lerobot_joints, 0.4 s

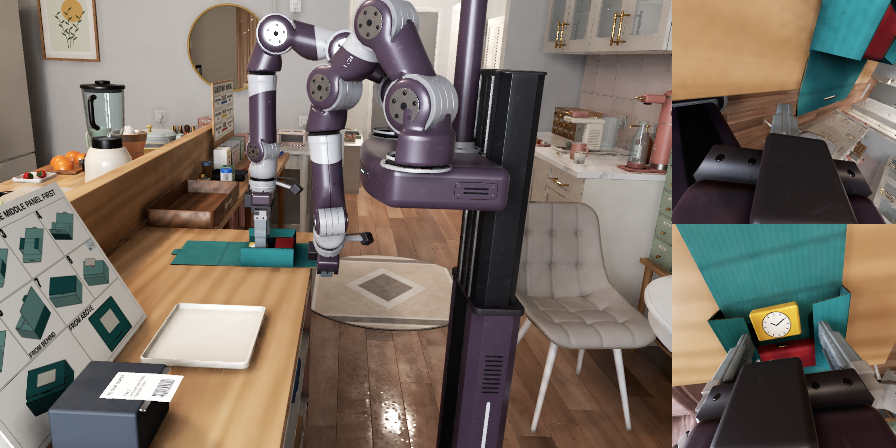R joints -2 55 11 114 37 -1 -36, 385 -181 50, 1 -1 -100, 2 -100 1, 94. L joints -40 32 91 64 138 46 -99, 217 -81 -2, 2 -64 -76, 1 -76 64, 0. Torso joints 900. Base. Camera 216 1204 498, -1 -96 -28, -100 0 4
{"right_j1.pos": -1.7, "right_j2.pos": 55.4, "right_j3.pos": 11.2, "right_j4.pos": 113.8, "right_j5.pos": 36.5, "right_j6.pos": -0.9, "right_j7.pos": -36.1, "right_grip.pos": 100, "left_j1.pos": -39.7, "left_j2.pos": 32.2, "left_j3.pos": 91.0, "left_j4.pos": 64.4, "left_j5.pos": 137.5, "left_j6.pos": 45.5, "left_j7.pos": -98.7, "left_grip.pos": 0, "t1.pos": 899.9, "forward.pos": 0.0, "left.pos": 0.0, "turn_left.pos": 0.0}

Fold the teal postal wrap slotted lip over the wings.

{"right_j1.pos": -1.6, "right_j2.pos": 56.8, "right_j3.pos": 11.3, "right_j4.pos": 112.4, "right_j5.pos": 32.4, "right_j6.pos": -0.5, "right_j7.pos": -32.2, "right_grip.pos": 100, "left_j1.pos": -43.7, "left_j2.pos": 38.1, "left_j3.pos": 85.7, "left_j4.pos": 63.4, "left_j5.pos": 141.0, "left_j6.pos": 45.5, "left_j7.pos": -97.9, "left_grip.pos": 0, "t1.pos": 900.1, "forward.pos": 0.0, "left.pos": 0.1, "turn_left.pos": 0.0}
